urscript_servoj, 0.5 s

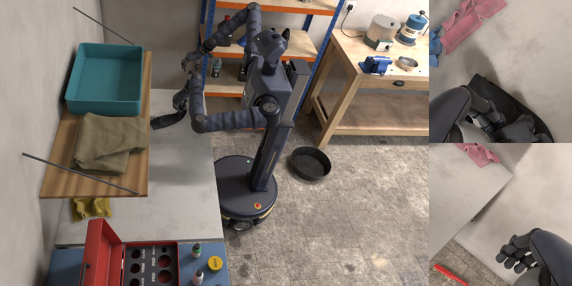R joints 14 120 -48 127 52 -10 55, 395 -441 895, 9 1 -100, 99 10 9, 55, tips 15 12 124, 21 82 125, 4 82 125, -13 82 122, -27 84 109. L joints 79 4 -85 98 55 -97 92, 462 -91 882, -22 -1 -97, -97 -4 22, 5, tips 15 -38 124, 21 -58 125, 4 -58 125, -12 -54 122, -27 -55 110. Torso joints 631. Base. Camera 598 1382 2204, -17 -66 -73, -99 10 13
servoj([0.2455, 2.0998, -0.8399, 2.2144, 0.9059, -0.1763, 0.9554]) # right
rq_move(109) # right
set_thumb([0.015, 0.012, 0.124]) # right
set_index([0.021, 0.082, 0.125]) # right
set_middle([0.004, 0.082, 0.125]) # right
set_ring([-0.013, 0.082, 0.122]) # right
set_little([-0.027, 0.084, 0.109]) # right
servoj([1.3713, 0.0779, -1.4758, 1.7055, 0.9606, -1.6999, 1.6023]) # left
rq_move(242) # left
set_thumb([0.015, -0.038, 0.124]) # left
set_index([0.021, -0.058, 0.125]) # left
set_middle([0.004, -0.058, 0.125]) # left
set_ring([-0.012, -0.054, 0.122]) # left
set_little([-0.027, -0.055, 0.110]) # left
set_torso([0.631])
set_base([0.000, 0.000, 0.0000])

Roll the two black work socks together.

servoj([0.2452, 2.0990, -0.8403, 2.2137, 0.9057, -0.1760, 0.9552]) # right
set_index([0.021, 0.082, 0.126]) # right
servoj([1.3269, 0.0597, -1.3969, 1.4842, 1.0914, -1.7089, 1.5796]) # left
rq_move(255) # left
set_thumb([0.017, -0.058, 0.115]) # left
set_index([0.020, -0.047, 0.121]) # left
set_middle([0.004, -0.053, 0.123]) # left
set_ring([-0.012, -0.053, 0.122]) # left
set_base([0.000, 0.000, -0.0001])
